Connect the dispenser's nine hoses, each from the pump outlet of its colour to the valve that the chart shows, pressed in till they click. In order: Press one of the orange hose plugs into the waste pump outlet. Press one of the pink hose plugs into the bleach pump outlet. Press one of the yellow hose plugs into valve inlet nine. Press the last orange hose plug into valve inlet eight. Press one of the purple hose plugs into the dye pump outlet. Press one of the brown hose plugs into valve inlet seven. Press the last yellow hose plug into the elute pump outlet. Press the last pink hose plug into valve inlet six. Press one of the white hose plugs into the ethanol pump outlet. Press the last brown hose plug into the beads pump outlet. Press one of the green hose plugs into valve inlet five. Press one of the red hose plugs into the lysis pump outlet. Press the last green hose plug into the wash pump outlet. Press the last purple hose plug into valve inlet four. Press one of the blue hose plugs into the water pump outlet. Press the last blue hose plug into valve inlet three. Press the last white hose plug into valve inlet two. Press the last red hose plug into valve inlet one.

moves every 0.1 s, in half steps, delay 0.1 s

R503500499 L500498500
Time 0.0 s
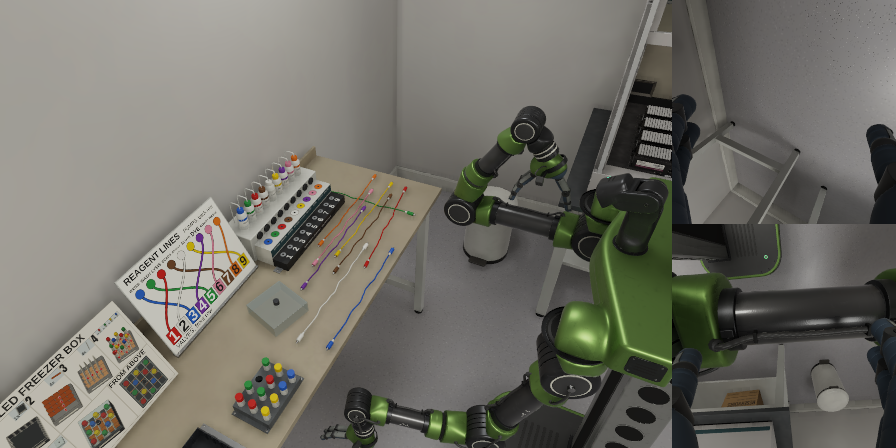C542 R624732524500600500412501548126t500425646i512574647m488574647e580755550 L477886424453588508576545454126t500575645i512426647m488426647e575835411

hold
hold
L503498499
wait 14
R502498501t500501500i500499500m500499500 Lt500499500i500501500m500501500
R498492503496500495500t500509500i500491500m500491500 L503496502499506502500t500491500i500509500m500509500
R491484506491500488500t500512500i500488500m500488500 L507494504496514502500t500488500i500512500m500512500
R481472512485500475500t500511500i500489500m500489500 L513486510493526503500t500489500i500511500m500511500
R470462519477500460500t500510499i500490499m500490499 L518480516491538504500t500489500i500511500m500511500
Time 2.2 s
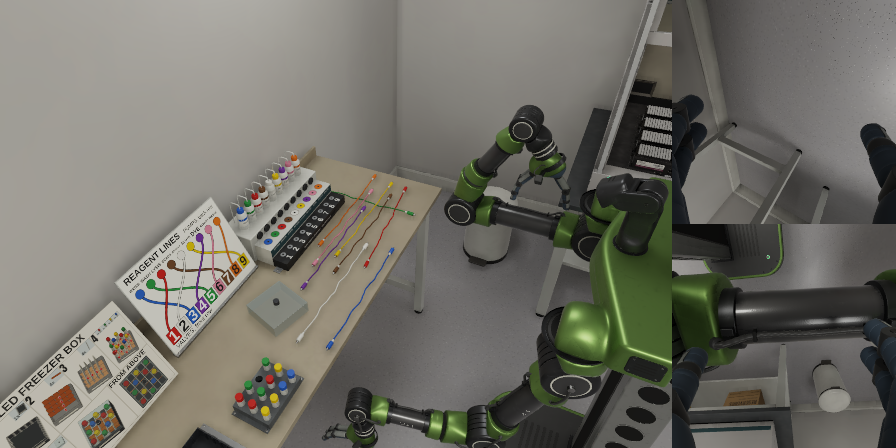C542 R624731524503600498412503548116t500432646i512566647m488566647e580755550 L478886424453588508575545452117t500568646i512434647m488434647e575836411

R453456528467498443500t500511500i500489500m500489500 L525470524486554503500t500489500i500511500m500511500
R442452535457498427500t500511500i500489500m500489500 L532464529481568505500t500489500i500511500m500511500
R440454536453498415500t500512500i500488500m500488500 L538460530478578505500t500489500i500511500m500511500
R447456533450498409500t500511498i500489497m500489497 L540460531478582505500t500489498i500511497m500511497
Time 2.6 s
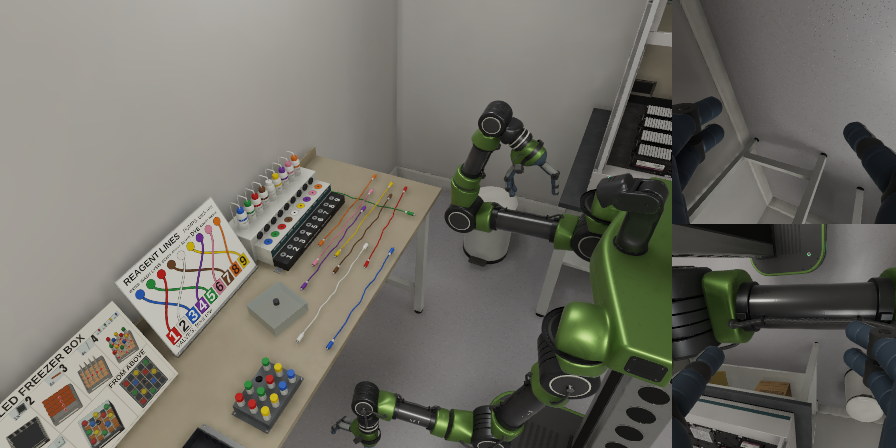C542 R618724527530594482417535544091t500445646i512553647m488553647e581764549 L481882428454587515559543431091t500555646i512447647m488447647e580837411

R457452525448496405500t500511493i500489492m500489492 L541460532476584504500t500489494i500511493m500511493
R464444520446496404500t500512487i500488486m500488486 L543460533475586506500t500488489i500512488m500512488
R465428519445496401500t500512486i500488487m500488487 L543460533475586506500t500488485i500512486m500512486
R461416521445496401500t500512490i500489491m500489491 L543462533475586506500t500489489i500511490m500511490
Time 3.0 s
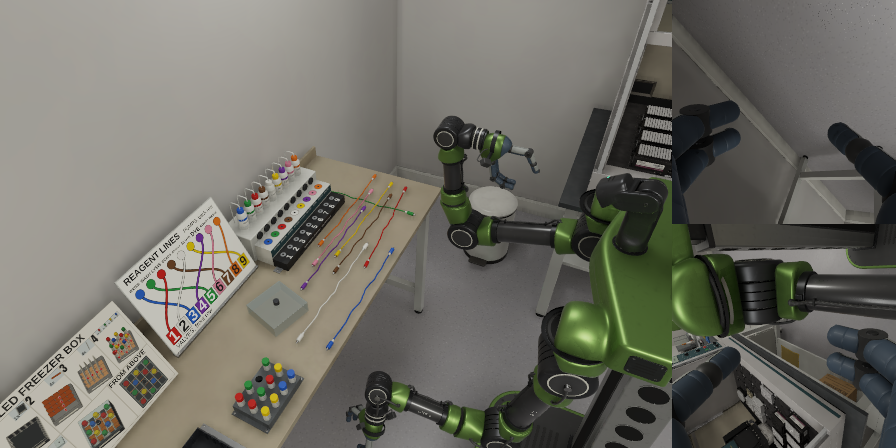C542 R611716531571559460447581526061t500460640i512538640m488538640e584780546 L487876433460589524520533408062t500541641i512461641m488461641e587839411

R446406528448494401500t500511495i500489496m500489496 L541462532476586504500t500489494i500511495m500511495
R429406536448494401500t500510498i500490498m500490498 L541464532476586504500t500490498i500510499m500510499
R404412547448494401500t500506499i500494499m500494499 L541466532476586504500t500494499i500506499m500506499
R383426558449494399500t500506500i500495500m500495500 L543468533475586506500t500494500i500505500m500505500
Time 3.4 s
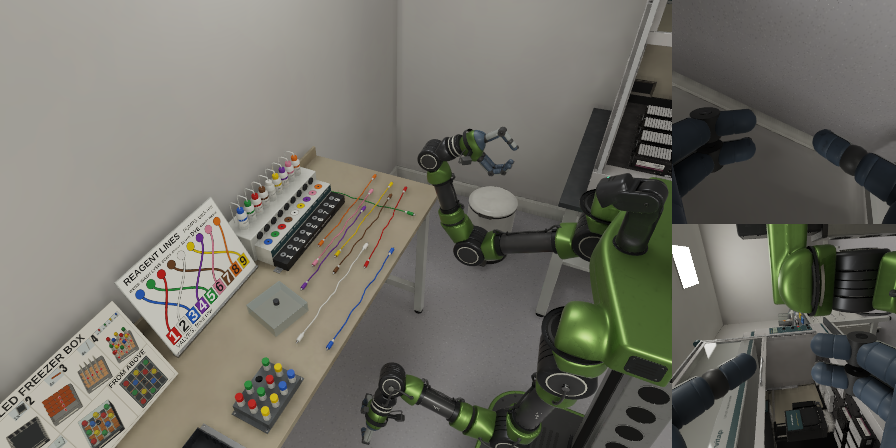C542 R604701536589501454498600498035t500473630i512525631m488525631e589794541 L494870439470591528473521406036t500527630i512474631m488474631e593840410

R364446567449494399500t500503499i500498500m500498500 L541468532475586506500t500497499i500502499m500502499
R349468572448492396500t500511494i500492497m500492497 L543468533477586507500t500490495i500508497m500508497
R335496575448492396500t500504498i500497499m500497499 L541468532478586505500t500496498i500503499m500503499
R326522575448490396500t500509495i500493497m500493497 L541470532478586505500t500489495i500508497m500508497
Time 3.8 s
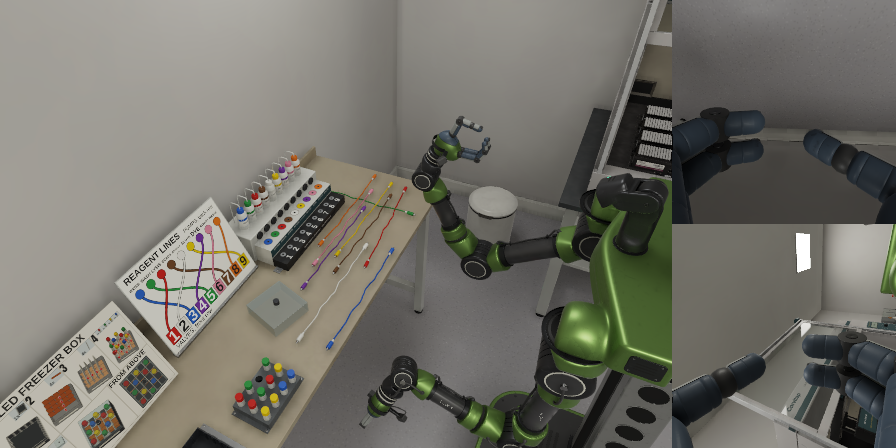C542 R583689546574443465550582472023t500480628i512520630m488520630e595805536 L501865444481594528432508427024t500521629i512480630m488480630e598841408

R323552573450488397500t500496504i500502502m500502502 L540472534476584504500t500503503i500499502m500499502
R323580568450488397500t500496503 L539474533478582505500
R332608557453488397500 L535478528480572506500
R342630545453486397500 L528480524482562506500
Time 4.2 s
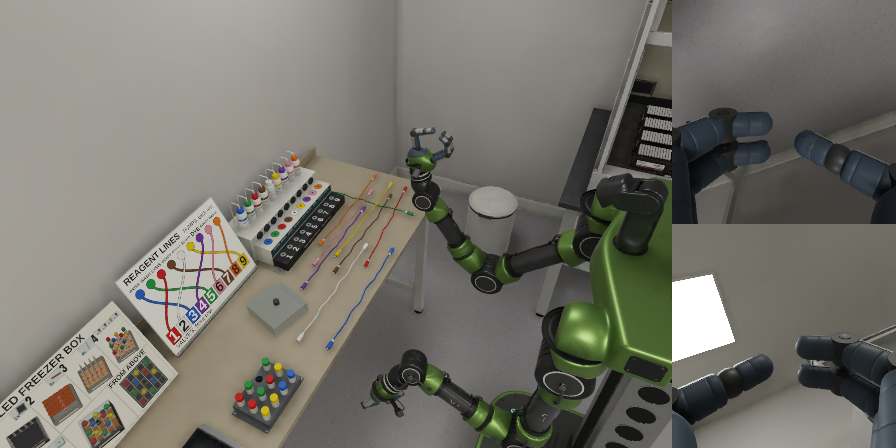C542 R553694559531405490585532459018t500482628i512517630m488517630e603816530 L507861449490597522406498465018t500518628i512483630m488483630e601841407

R360654530455484398500 L520486517488546504500i500499500m500499500
R377670517455484398500 L514490511492532502500
R401686501456484399500 L510494506496518502500
R423696484458482400500 L505496503
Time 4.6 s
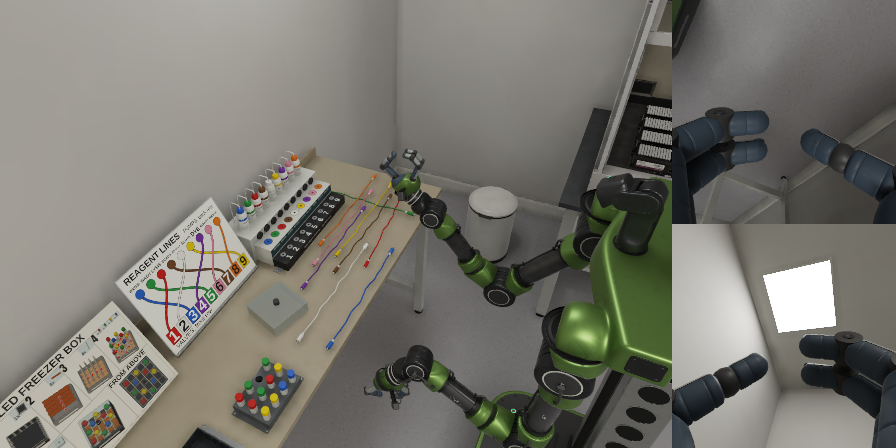C542 R528717566476404516590472466022t500480629i512519631m488519631e613825524 L511859452493598517400494494022t500520630i512481631m488481631e602841407

R451702465460482403500 L502498501500504500500
R475698452464482408500
R497676447470482419500
R512648449474484431500
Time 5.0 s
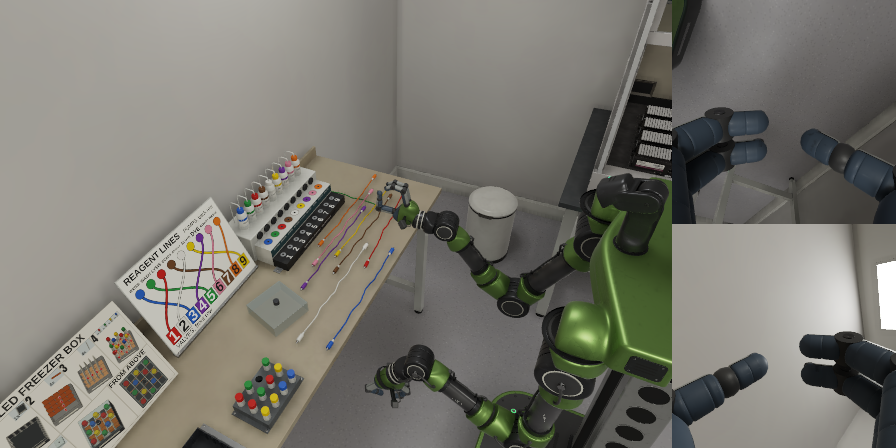C542 R516749563430435530563424486022t500480629i512519631m488519631e623832518 L512858453493598516400494498022t500520630i512481631m488481631e602841407

R519608458480488448500
R519574469487492464500
R512542479494494480500
R508518491497496489500
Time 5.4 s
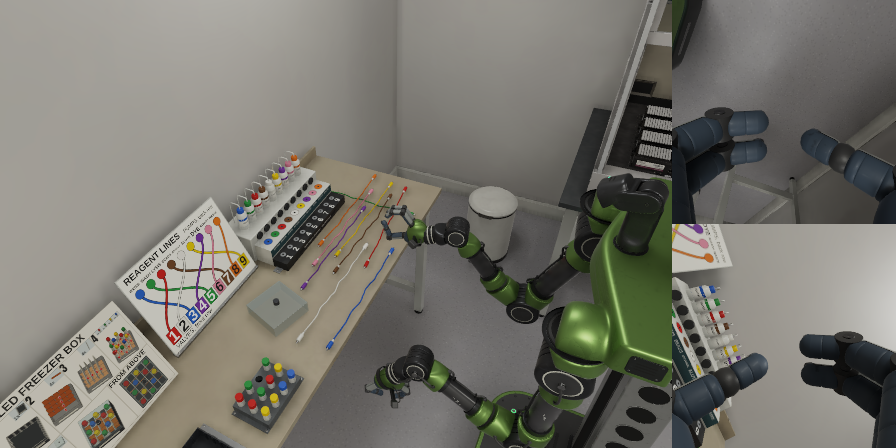C542 R518771556411465530536407500022t500480629i512519631m488519631e629835515 L512858453494598516400494498022t500520630i512481631m488481631e602841407

hold
hold
L503498499
R501498498
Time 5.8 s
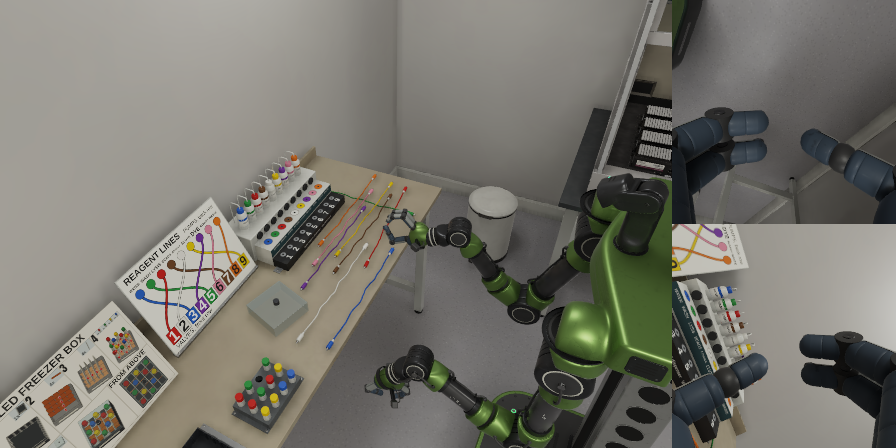C542 R518773554409470529532405502022t500480629i512519631m488519631e630835515 L512858453494598516400494498022t500520630i512481631m488481631e602841407

hold
hold
hold
R504496498 L503498499
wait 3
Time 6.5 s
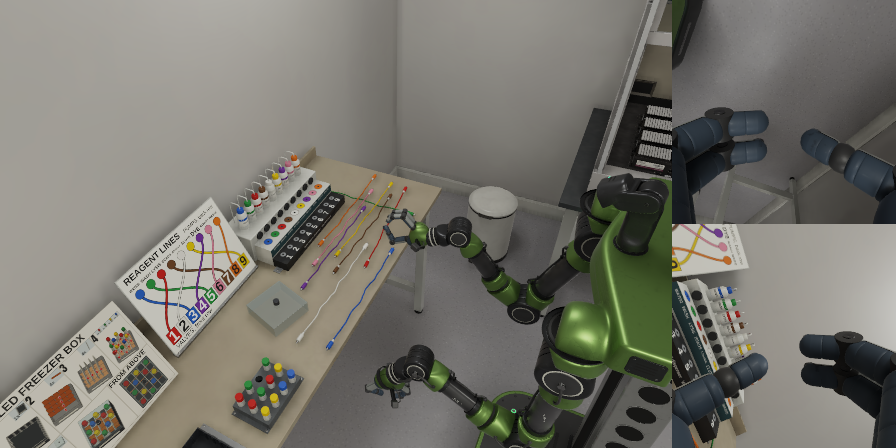C542 R518773554409470529532405502022t500480629i512519631m488519631e629835514 L512858453494598516400494498022t500520630i512481631m488481631e602841407

hold
R500496500 L501496498
R500490500e500490500 L501488498e500490500
R501478498e500480500 L501478498e500480500
R503466499e501466498 L502466501e500466500
R503454499e500456500 L502454501e500454500
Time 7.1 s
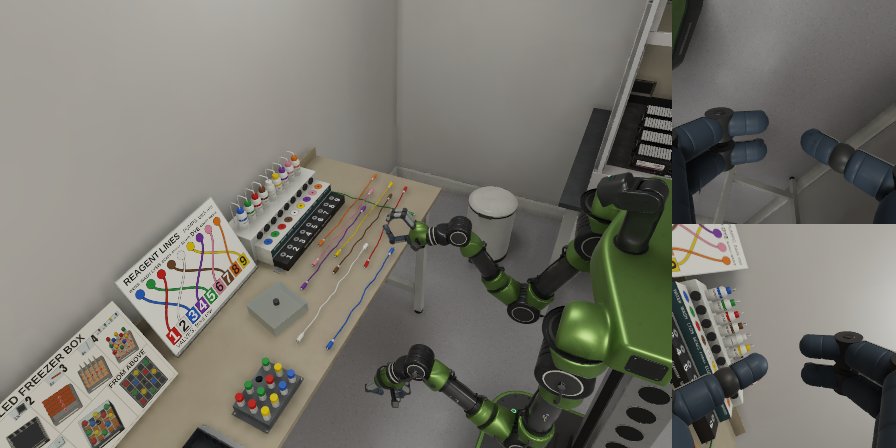C542 R518772554409470529532405502022t500480629i512519631m488519631e629834515 L512857453494598516400494498022t500520630i512481631m488481631e602840407

R503442499e497446501 L502442501e497448501
R503430499e491440504 L501430498e493444503
R503432499e492440502 L501432498e496444502
R503436499e495442501 L501438498e496444502
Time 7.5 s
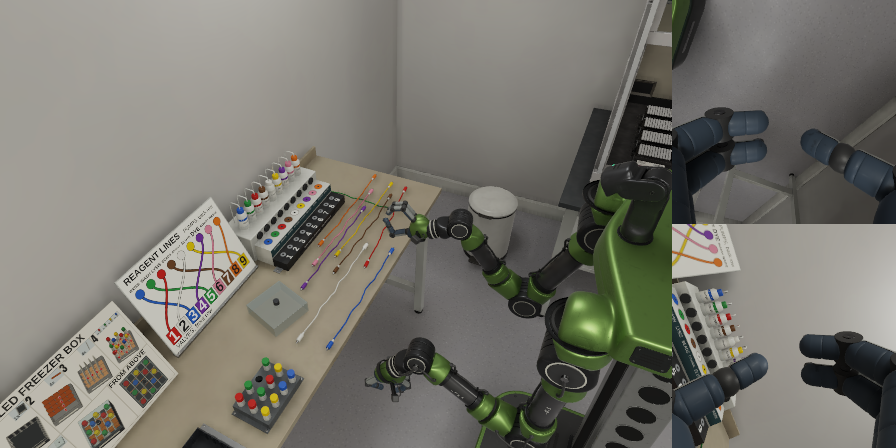C542 R518763554409470529532405502022t500480629i512519631m488519631e629826515 L512848453494598516400494498022t500520630i512481631m488481631e602832407

R501442498e497444501 L503442499e499444502
R501442498e498444499 L503442499e499444502
R501444498e500444500 L503444499e500444500
R503444499e500444500 L500442500e499444502
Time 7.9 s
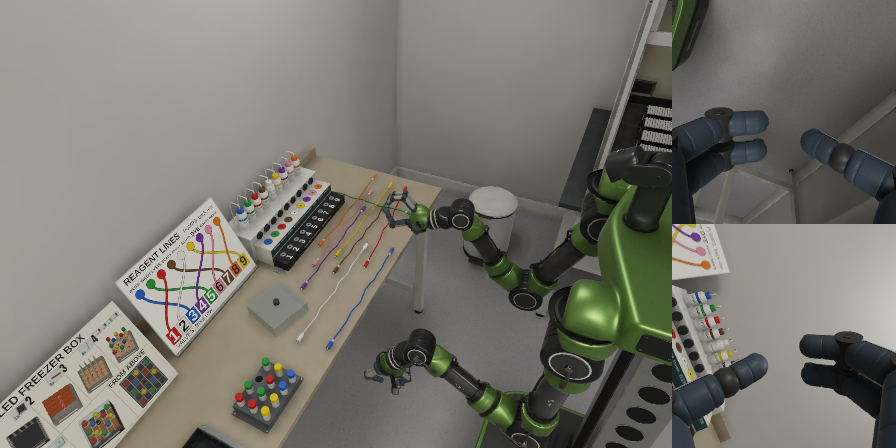C542 R518753554409470529532405502022t500480629i512519631m488519631e628817515 L512839453494598516400494498022t500520630i512481631m488481631e601823407

R503446499e501444498 L500446500e500444500
R503442499e500444500 L500442500e499444502
R503440499e497442501 L503442499e499444502
R503442499e500444500 L503442499e500444500
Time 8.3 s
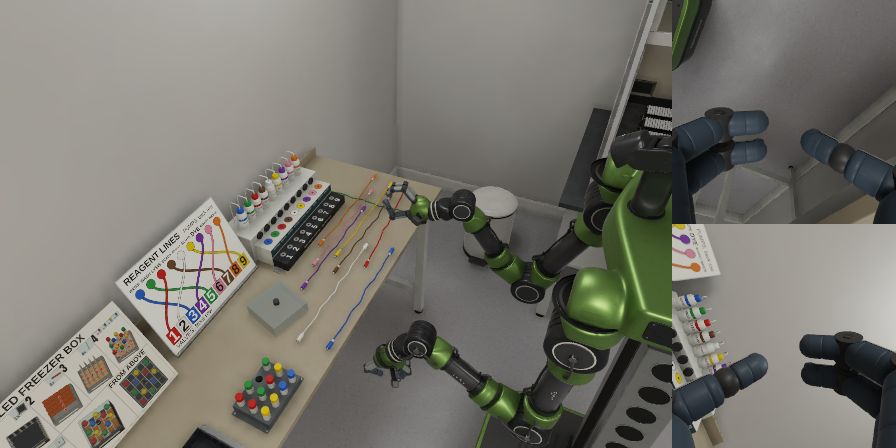C542 R518745554409470529532405502022t500480629i512519631m488519631e628808515 L512830453494598516400494498022t500520630i512481631m488481631e601814407

R503442499e500444500 L503442499e500444500
R503442499e500444500 L501442498e500444500
R503442499e500444500 L501442498e499444502
R501444498e500444500 L501444498e500444500
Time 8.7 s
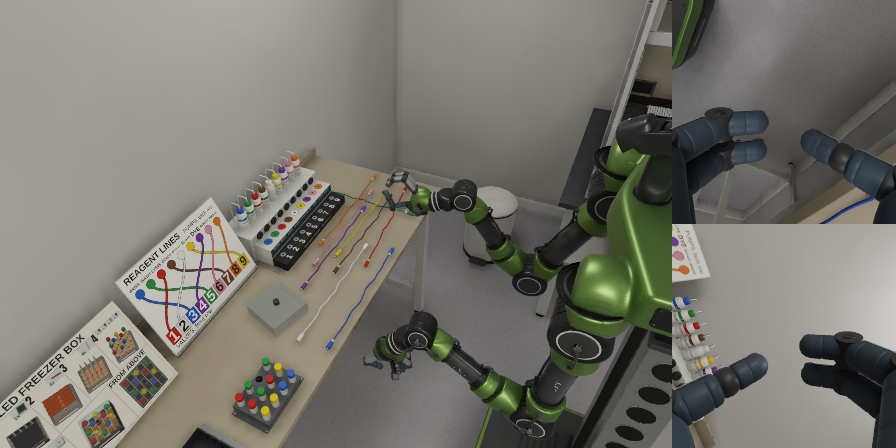C542 R518736554409470529532405502022t500480629i512519631m488519631e628799515 L512821453494598516400494498022t500520630i512481631m488481631e601805407

R501444498e500444500 L502444501e500444500
R501444498e500444500 L502444501e500444500
R503444499e500444500 L503444499e500444500
R503442499e500444500 L501444498e500444500
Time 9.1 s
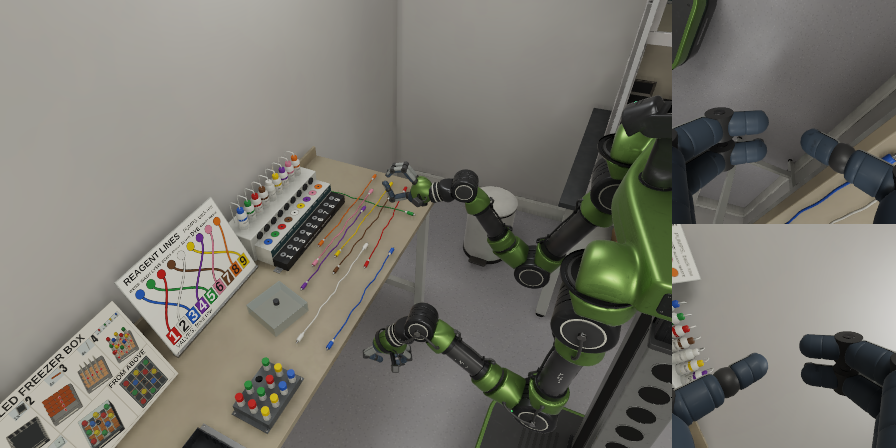C542 R518727554409470529532405502022t500480629i512519631m488519631e628790515 L512812453494598516400494498022t500520630i512481631m488481631e601797407

R503446499e503444499 L501446498e500444500
R503452499e507446497 L501454498e504444498
R503464499e508456495 L503464499e504454498
L503478499
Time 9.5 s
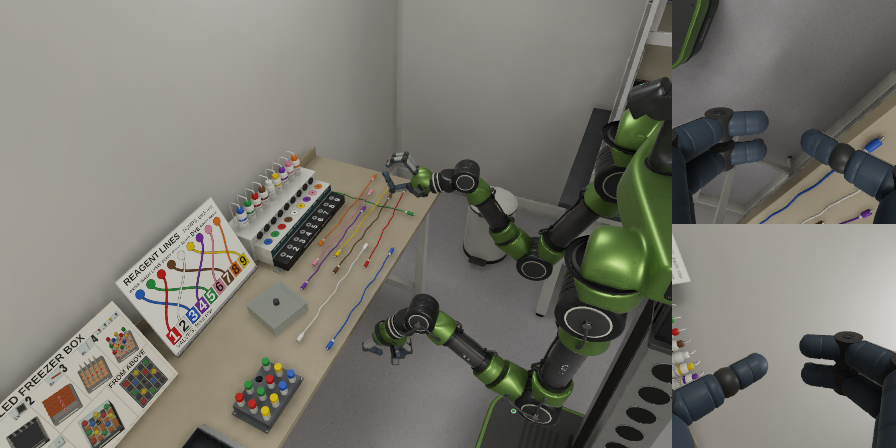C542 R518718554409470529532405502022t500480629i512519631m488519631e629781515 L512803453494598516400494498022t500520630i512481631m488481631e602788407

hold
hold
hold
hold
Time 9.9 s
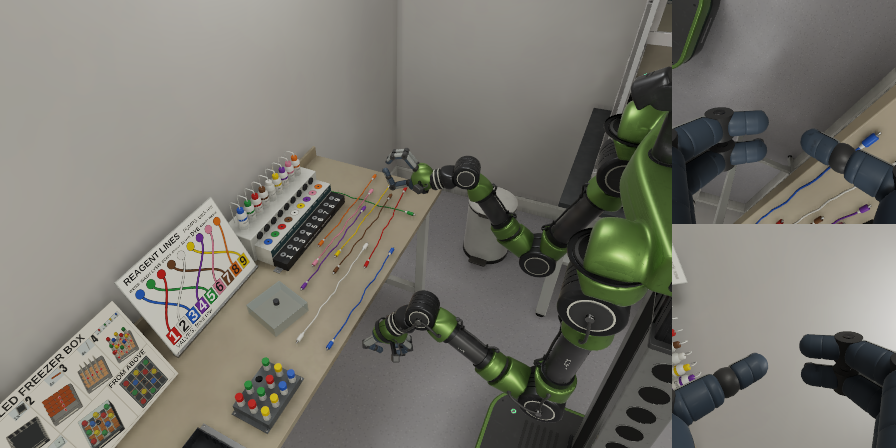C542 R519716554409470529532405502022t500480629i512519631m488519631e630778514 L512801453494599516400494498022t500520630i512481631m488481631e602784407

B504497497
R503496499 B509492494
L501498503 B514486490
B520480486
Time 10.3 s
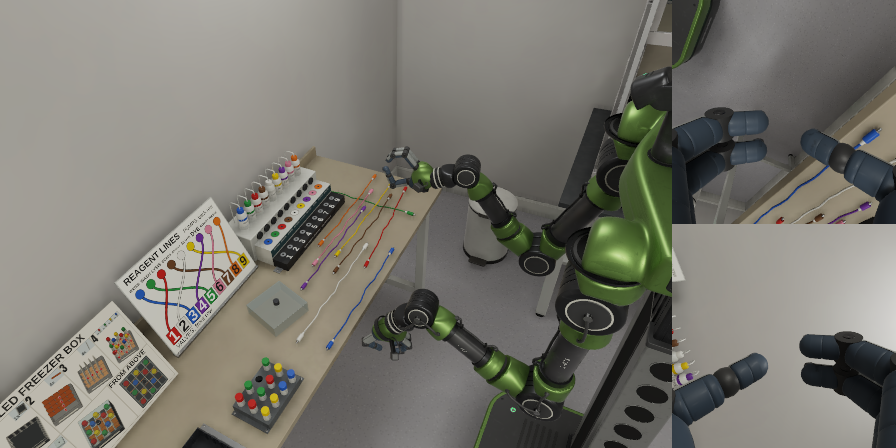C542 R519715556409470530532405501022t500480629i512519631m488519631e629778517 L511801455494598517400494499022t500520630i512481631m488481631e601784409

B525475482
B530471478
B533467475
B537463473
